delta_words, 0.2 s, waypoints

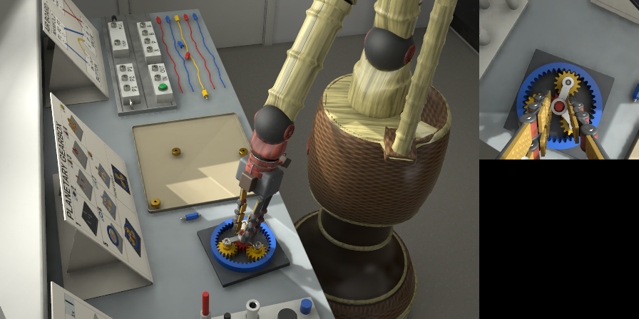R 49 1007 867, -18 96 -21, -73 1 68, 24. Base. Camera 1085, 3 67 74, 100 -4 0

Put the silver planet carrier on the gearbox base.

R down 7 cw 1 close 23 B500501500
